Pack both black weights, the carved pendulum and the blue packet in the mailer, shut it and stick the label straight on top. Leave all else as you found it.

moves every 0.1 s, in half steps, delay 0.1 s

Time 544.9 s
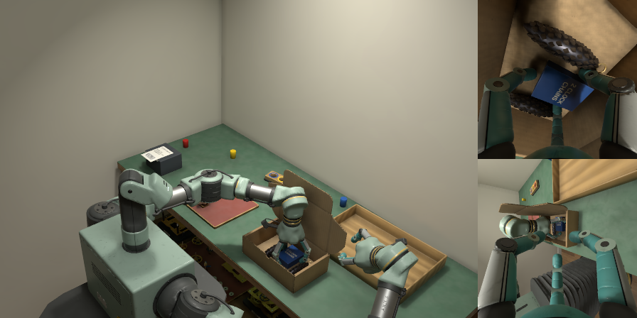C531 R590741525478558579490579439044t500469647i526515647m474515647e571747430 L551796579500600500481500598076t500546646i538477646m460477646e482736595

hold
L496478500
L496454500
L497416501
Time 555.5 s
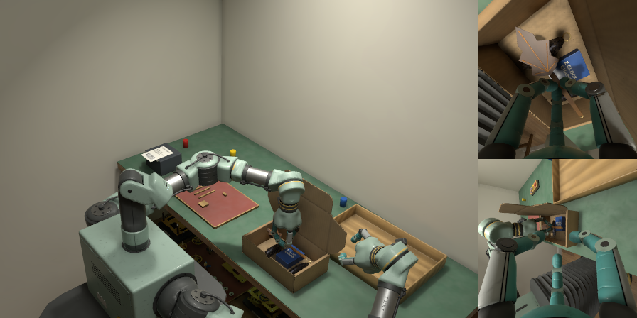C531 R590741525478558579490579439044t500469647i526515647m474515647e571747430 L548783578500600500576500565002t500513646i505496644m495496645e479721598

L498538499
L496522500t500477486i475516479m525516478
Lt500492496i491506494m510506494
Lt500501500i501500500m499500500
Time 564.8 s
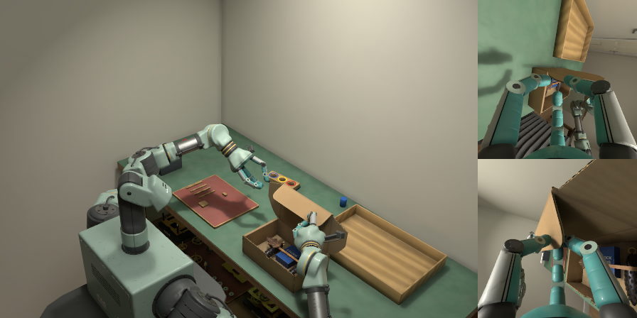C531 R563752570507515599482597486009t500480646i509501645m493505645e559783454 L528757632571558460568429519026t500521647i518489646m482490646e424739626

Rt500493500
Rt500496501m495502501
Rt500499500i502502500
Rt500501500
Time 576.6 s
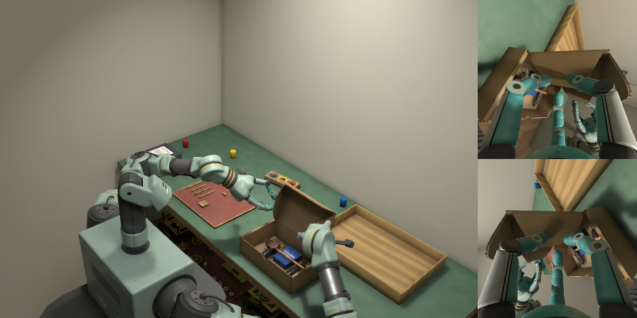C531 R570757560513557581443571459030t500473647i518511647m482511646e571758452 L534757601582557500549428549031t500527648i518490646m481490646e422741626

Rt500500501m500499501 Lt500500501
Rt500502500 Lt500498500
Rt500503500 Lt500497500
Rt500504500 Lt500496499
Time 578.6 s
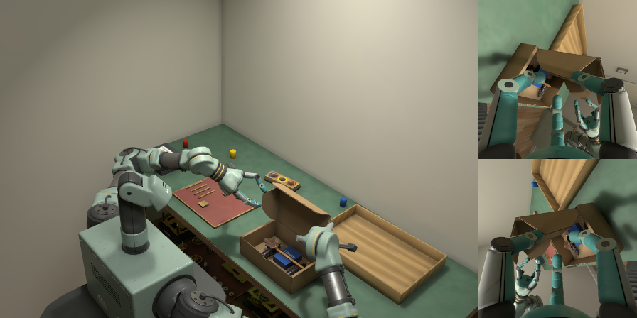C531 R569752549509560580441567456049t500464646i527515647m473516647e572754443 L523753603580560496553432551050t500536647i527484646m473484647e413737627

R523466480489496515500t500499500i505503500m495503500 L484466526488504512500t500501500i505497500m495497500
R521466479489496515500t500498501i505503500m495503500 L484464526488504512500t500501500i505497500m495497500
R521466479491496516500t500497501 L484466526487504514500t500502500i505497500m495497500
R520464481491496516500t500495500i505503500m495503500 L485464524487504514500t500504500i505497500m495497500
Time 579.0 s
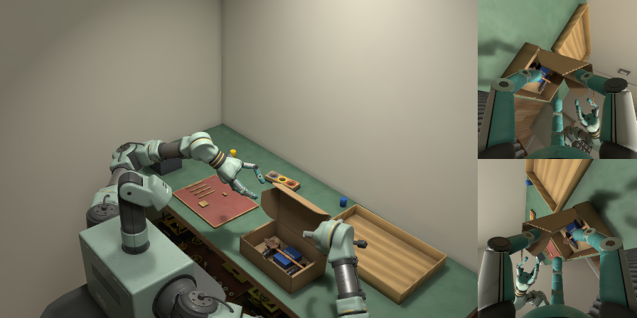C531 R573747546501565576436559450061t500461647i533519647m467519647e573748443 L521747607575565490559441555062t500540647i533481646m467481647e411732627

R521466483491496516500t500497500i503502500m497502500 L487466523487506514500
R521470488489496515500t500494500i506503500m494503500 L492468523487504514500t500506500i505497500m495497500
R519472493489496515500t500497500i503502500m497502500 L497472521488504512500t500504500i503498500
R517476501489496515500t500494500i506503500m494503500 L503476517488504512500t500506500i505497500m495497500
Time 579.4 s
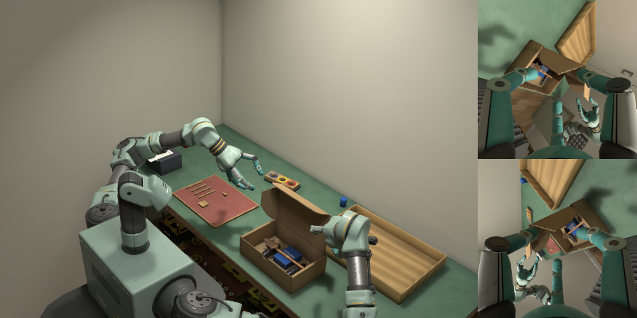C531 R577742543493570571432549445071t500456647i538522647m462522647e574742445 L518742612569570482565451558073t500544647i538478646m462478647e413728627

R515478507489496515500t500497500i503502500m497502500 L507478514488504512500
R513482515489496515500t500493500i506504500m494503500 L515482511488504512500t500506500i506497500m495497500
R510484520490496513500t500497500i503502500m497502500 L521484507488504512500t500503500i503498500
R507488528491496514500t500494500i506503500m494503500 L530488503488504512500t500506500i505497500m494497500
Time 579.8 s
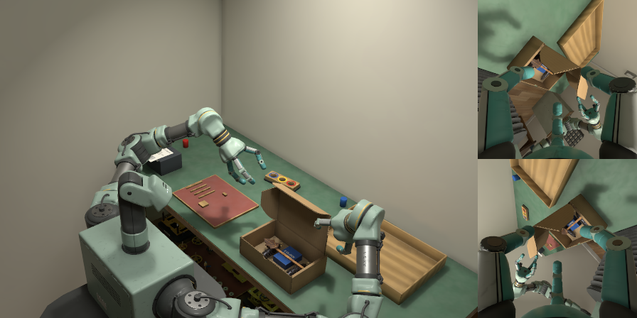C531 R580738544484573566430538440083t500450647i543525647m457525647e575736450 L519738615563573475570461560085t500551647i543475646m457475647e418724627

R506492534491496514500i504502500 L535492501488504512500t500503500m497498500
R506494540491498514500t500493500i506503500m494504500 L540496499488504512500t500506500i506497500m495497500
R504498544490498513500t500496500 L546498497488504512500t500503500i503498500m497498500
R502498547490496513500t500494500i505503500m495503500 L546498495488504512500t500506500i505497500m494497500
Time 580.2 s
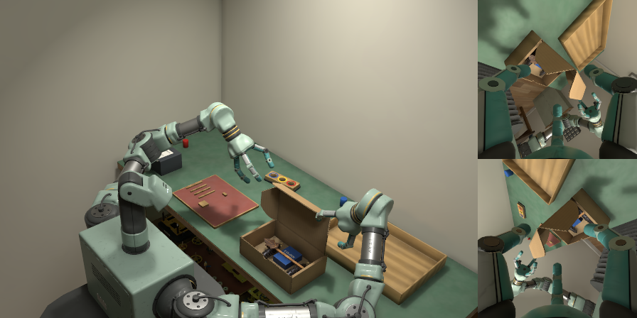C531 R581737549476575561428529437096t500444647i548528647m451528647e575732459 L525737615556576467574471560096t500556647i548472647m452472647e428721625

R502500549490496513500m497502499 L549498494489504510500t500503500i503498500m497498500
R503498550491496514500t500494499i505503499m495503499 L549500494489504510500t500506500i506497500m495497500
R504498548492498512500t500497500i503502500m497501500 L549500494491502511500t500502500i502499500m498499500
R502500543492498512500t500495500i505503500m495502500 L544498496491502511500t500505500i505497500m495497500
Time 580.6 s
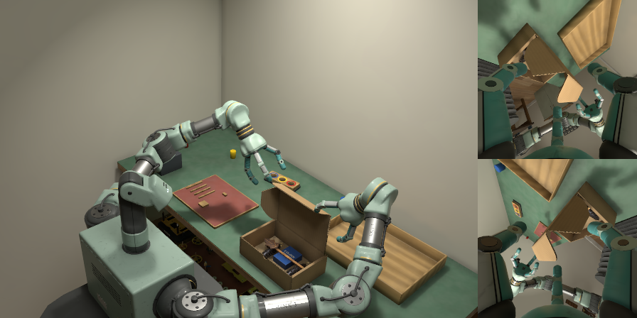C531 R582737558468577556428518433108t500438647i553531647m447531647e574727470 L534737614550577460578481560107t500562647i553469647m447469647e441718622

R500500538491498509500t500499500i502501500m498501500 L537498495491502509500t500502500i502499500m498499500
R501498527495498506500t500497500i503502500m497502500 L527498495493502506500t500504500i503498500m496498500
R499496517497498503500 L515498496496502505500
R498498508499500502500 L506498496i502499500
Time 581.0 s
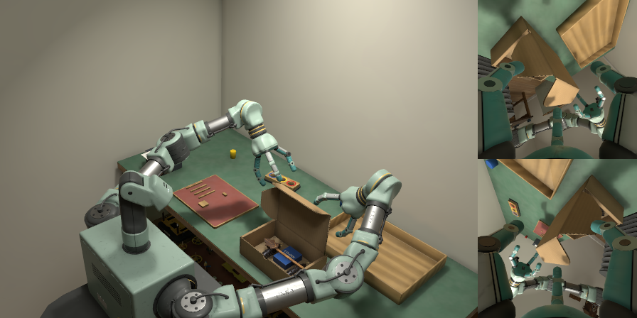C531 R582737566462577551428510431116t500434647i557533647m443533647e570722481 L542738614545577454580489560115t500566647i557467647m443467647e452715616

hold
hold
hold
hold
L496498498
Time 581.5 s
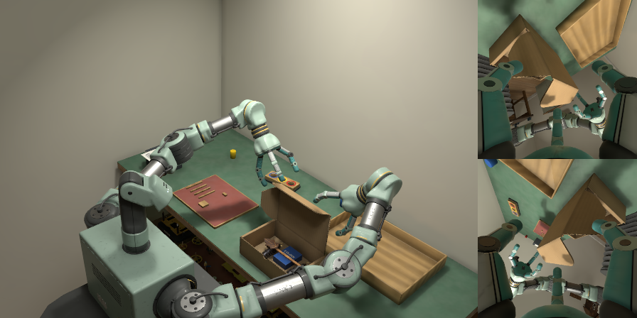C531 R583738567461577551428509431120t500432647i559534647m441534647e570721483 L543738614543577453580491559119t500567647i558467647m441466647e455714615

R494500499t500501500 L497500497
R490506502 L500506491500498500500
R486516507499502502500t500504500i498499500m502499500 L502516486497496501500t500496500i498501500m502501500
R481526509498502504500t500508500i491495501m509495501 L506524478t500492500i493504501m507504501
R476528509497504505500t500501500i499499500m501499500 L504526478495494502500t500498500i499500500m501500500
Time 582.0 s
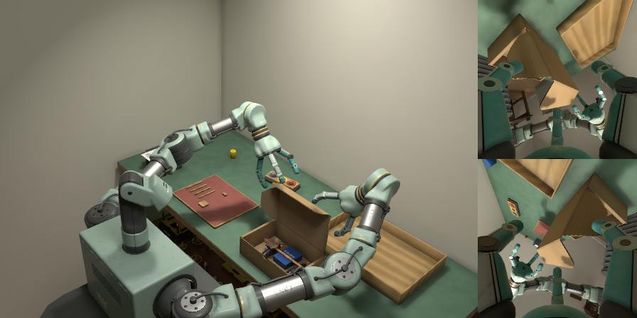C531 R581739568461577551428509432116t500435647i558533647m442533647e570722483 L543740612544577454579491560116t500565647i557467647m442467647e454715615

R476522504499504506500t500510501i486492501m514492501 L500522476495494502500t500491501i488507501m511506501
R478514496501506507500t500499499i499499499m501500499 L492514479493492501500t500501500i499501499m501500499
R479508493503506508500t500500499i500500499 L489508482492494498500t500499500i496502500m504502500
R478504490503506508500t500505500i491495499m508495499 L486504483490494498500t500489499i485509499m515509499
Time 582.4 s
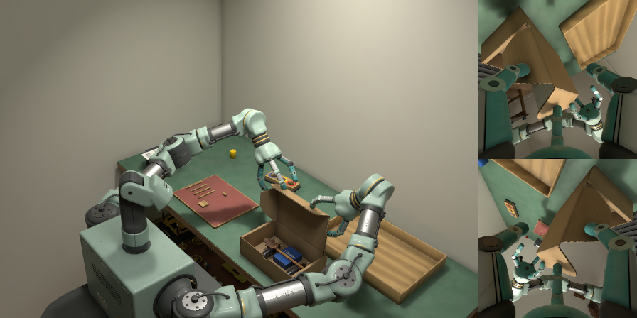C531 R578744569460576552425506434100t500440647i550528647m450529647e571727482 L544744609545576453577494564102t500560647i550471647m449470647e453719617

R480502491503506508500t500518499i477487497m523487497 L486502483490494498500t500499500i499500500m500500499
R480504491505504509500t500526498i468482494m531482494 L487504481491496496500t500492500i488506499m511506499
R481504493507502508500t500497500i505504500m494504500 L489504482490498493500t500502499i504497499m495497499
R479506493509500509500t500491501 L490504482490500493500t500498500i500499500m499500500
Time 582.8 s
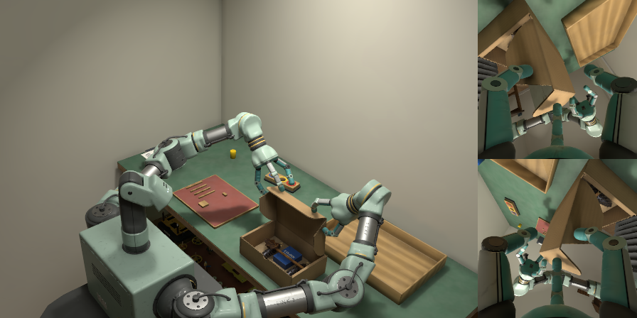C531 R575744567458572555423503436058t500460646i532516645m470516644e572732478 L542745606548572450575497566087t500554647i544476647m457475647e449723619

R480504495511500509500i518513502m481513502 L490502482489500491500i502498500
R479506493512500508500t500500499i507507500m496503500 L489504482491500491500t500499500i498500500m501501500
R479504493513498506500t500502500m502499500 L487506481492500490500t500494499i490504499m509505499
R473506487511496501500t500503500i497499500e498542490 L485508475499504488500
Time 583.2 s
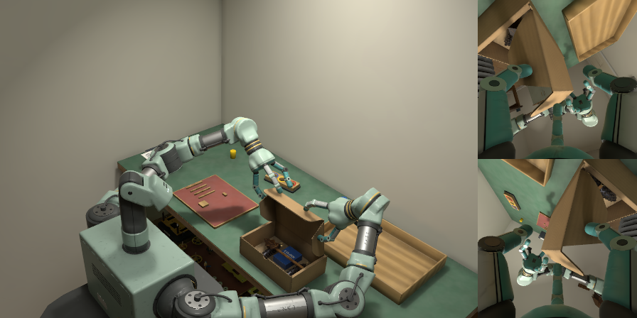C531 R572746566454567559423504436093t500449647i550528647m453527647e572738475 L540746603551567446575497566090t500553647i547475647m455474647e445728621

R468510483512492492500i500501500m504497500e500538487 L478510470507508485500t500496500i492503500
R463516476512488484500t500506499i491496500m507496499 L472514465516512485500
R460520473512484475500 L468520463523516484500t500498501i499499501m498499501
R458524472510482469500t500507499i490495500m506496499 L467524463526518486500t500498500i497500500m502500500
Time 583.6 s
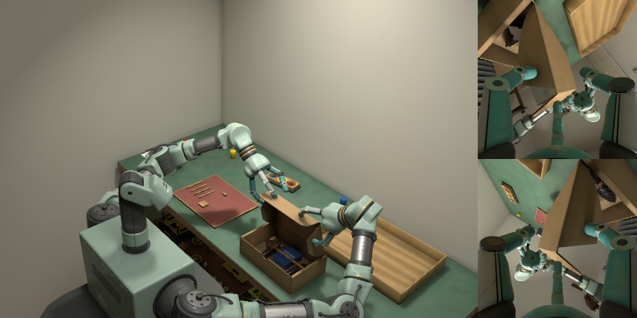C531 R566748564455565561427512433083t500453646i547526646m459524646e573745471 L537748598554565447577487562076t500548647i540479646m461479646e439733623

R460526473506482468500m505497500 L468528463531518490500t500494499i492503499m508503499
R461530475502484468500t500503500 L469532466532516493500m509504499
R463534476498484466500t500506500i491496499m507497500 L471534467535516496500t500495499i492503499m509504499
R464536479496486465500t500506500i492497499m506497499 L472538470536514499500
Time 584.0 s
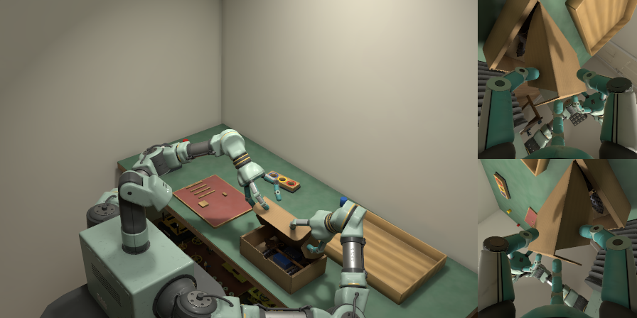C531 R560753559462571559438528426071t500459646i542522646m464520646e573748465 L531753592553571454582471549067t500542646i537481646m464481646e434734624

R469538481494488466500t500506499i492497499m506497499 L476538471535512501500t500500501i500498501m499497501
R473536483491494467500t500497501i495499501m499502501 L479540475534506503500t500500501i498499501m502499501
R476538485490498469500i495499500 L481540478533502504500i500498501m499497501
R481534489491500472500t500496501i494499500 L486534483529500504500t500498500i497500500m503501500
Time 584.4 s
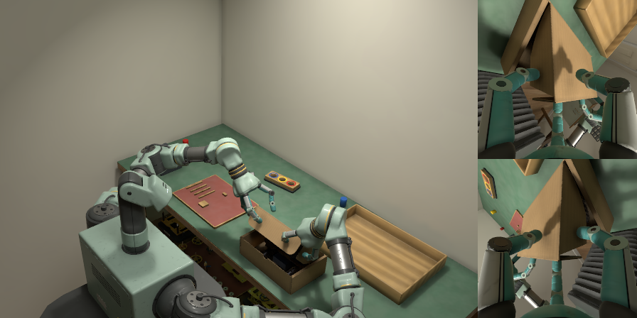C531 R555761555475580554450537421064t500462646i538521647m466519646e573747462 L527761588550580467585463537066t500541646i536480646m465480646e432733625

R486526491492500479500 L491526487522500504500t500495499i492504498m508504498
R491516496495500487500i494498500m500501501 L495518491514500504500t500495499
Ri494498500 Lt500501500i499500500m500499500
Rm501500500 Lt500503501m499498501
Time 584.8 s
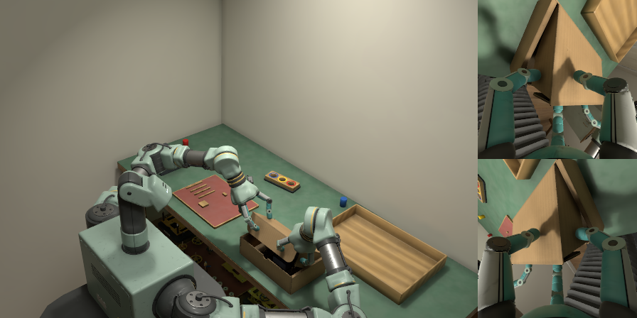C531 R553766554485585551455540420065t500460647i535520647m465521647e574746462 L525766586547585477586461532060t500537646i534482646m466482646e433731625

Rm501499499 Li501498501
Li500498501m500499501
hold
Ri496499499m501498500
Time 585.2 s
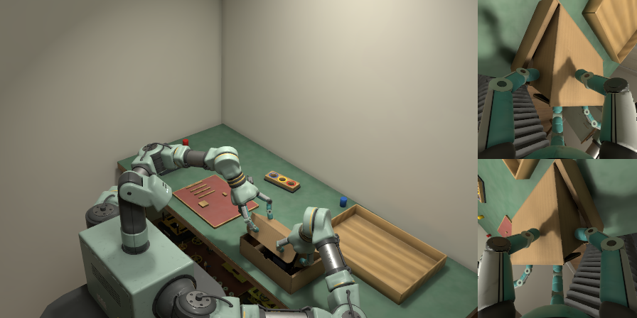C531 R553766554485585550455540420065t500460647i534520647m465521647e574746462 L525766586547585477586461532066t500540647i536480647m464479647e433731625

Li498500500m502500501
R498498499498500499500t500499500i497500499m500498500 Lt500501500i499500500m501500501
R498500499495500497500 L501500498503500503500m501500500
R497502501488500497500t500496500i500502499m498500499 L501504498506500511500t500504500i501498500m498499500
R498506504480500495500i501502499m497501499 L503508499509500519500t500503500i502498500
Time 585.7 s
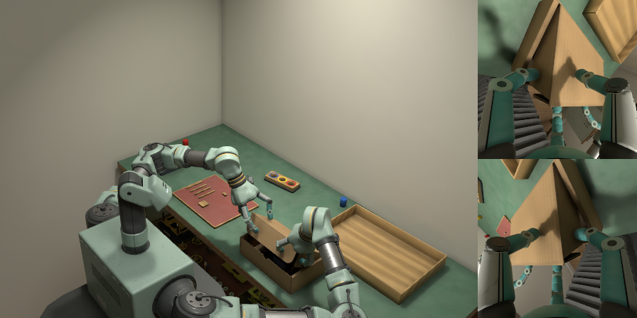C531 R553766554486586549456538419065t500459646i534520647m464521647e574745463 L525766586546586478587462531067t500541647i536479647m464478647e434730625

R500510504472500494500t500495500i503503500m495502500 L504512500510500527500t500505500i504497500m496498500
R500512504468500494500i503503500 L504512500511500529500i503497499
R501512503470504493500t500499500 L503514499512496527500t500502500i502499499m498500499
R503512499480510491500i502500500 L498512504513490519500i500501500
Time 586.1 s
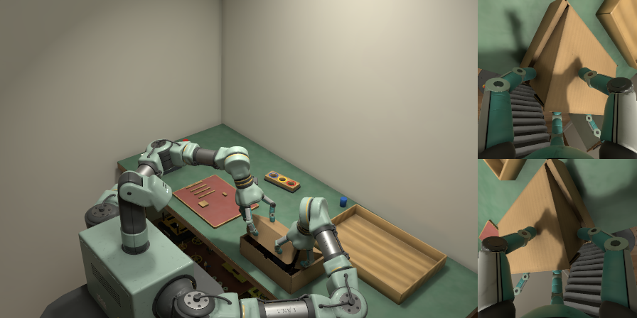C531 R553768554488593534457526413076t500454646i538523646m459523646e574739469 L526768587532593483592474529078t500546647i540476647m459475647e441725622

R507512494490514489500t500502500i498497500m502499500 L497510507514486509500t500498500i498502500m501502500
R509510491497518488500t500506499i492494499m509494499 L493510510513482501500t500493499i492505499m508506499
R508512488501518487500 L491512509513482495500m510506499
R504516486507512485500t500506499m510495499 L488516508515488491500m511505499
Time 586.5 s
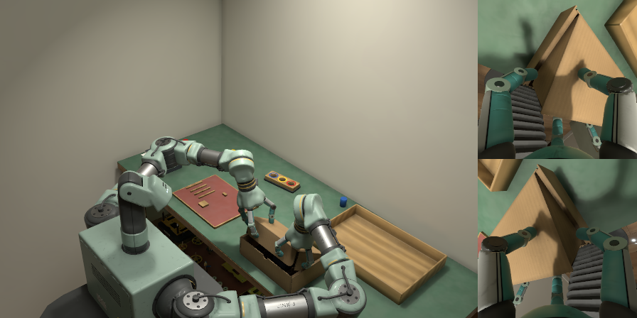C531 R555771553499596529450524417068t500456646i533519646m461522646e573736472 L525771588528596494590476536071t500543646i534480646m460477646e445722621

R502520486510506483500t500507500i496498500m508495499 L485520504515494487500t500493499i496503499m509505499
R498522486515502483500i496498500m507496499 L484522501516498483500i496502500
R495522487515500483500t500507500m506495499 L486524498515500483500t500493500i497502500m507505499
R494520489513498486500t500505499i499500500m504496499 L488520497511502485500i497502500m507505499
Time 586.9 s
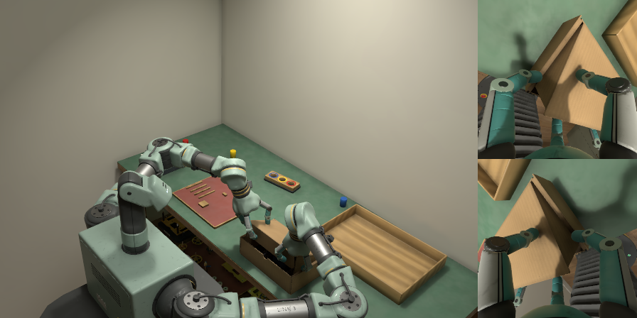C531 R555774552508593535451534420061t500459646i529517645m465521646e574738469 L523774589536593503587466536063t500541646i530482645m464478646e442723622

R497514492509498491500t500503500i502501501m502497500 L492514498507502490500i499500500m505504499e487510505
R498508495t500502500i503502501m500498500 Lt500496500i502499501m502503500
R499502497501500498500i504502501m499499500 L496502500t500497500i503498501m501503500
R498500499t500502500 L496500500500500500500i504498501m500502500
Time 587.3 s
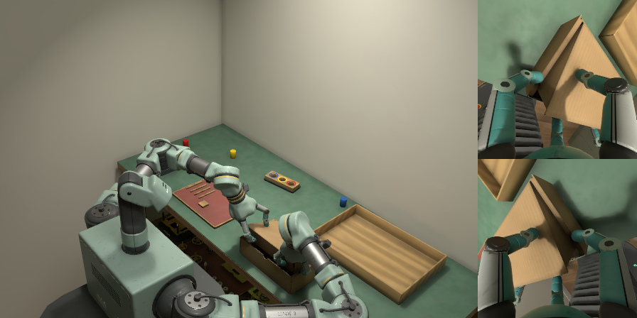C531 R555776551513591540454541421063t500458647i530518646m464520646e574741465 L523776589541591507585459533062t500541647i530483646m465478646e439725623

Rt500502500i503501500 Lt500498500
R498500499t500501500i502501500m500499500 Lt500498499m500503500
L498500499i502499500
Rm500499500
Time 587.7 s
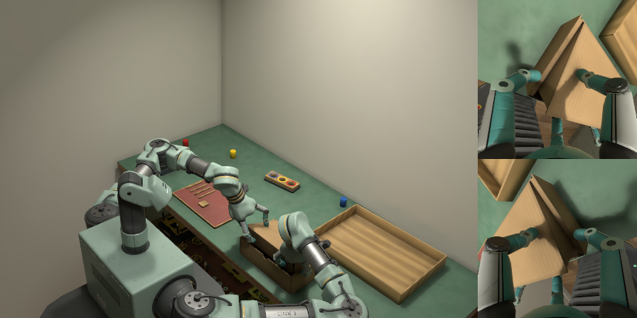C531 R555776550513591540454541421066t500458647i533519646m463521646e574741465 L522776589542591507585459533066t500542647i533481646m463477647e439725623

hold
Rm500499500 Lt500498500m501502500
R498500499499500502500t500501500 L498498499499498502500t500499500i499500500m500501500
R497500497497500503500t500499500i501500500m499500500 L495498497498498504500t500501500i501500500m499500500
R494498493496500505500t500497500i502501500m498501500 L493498497496500505500t500503500i502499500m498499500
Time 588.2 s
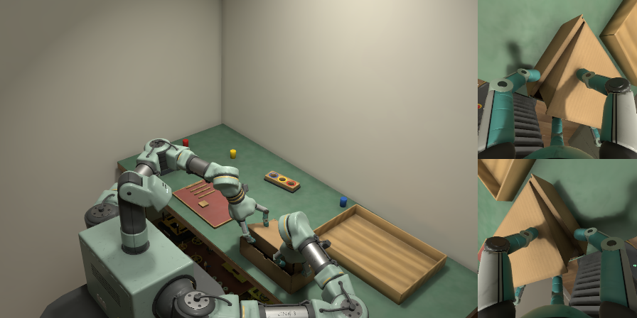C531 R555776550513591540454541421068t500457647i534519646m462522647e574741465 L522776589541591506585460534069t500543647i534480646m462476647e439725623

R493498490495500506500t500499500i501501500m499500500 L491498496495500506500t500501500i501500500m499500500
R492498490494500508500t500499500i502501500m499500500 L489498495495500506500t500501500i502499500m499500500
R492498490493500510500t500496500i507504500m495502500 L487498494494500508500t500504500i507496500m495499500
R490498489491500509500t500489499i513508500m488505499 L486498491494500508500t500511499i513492500m488496499
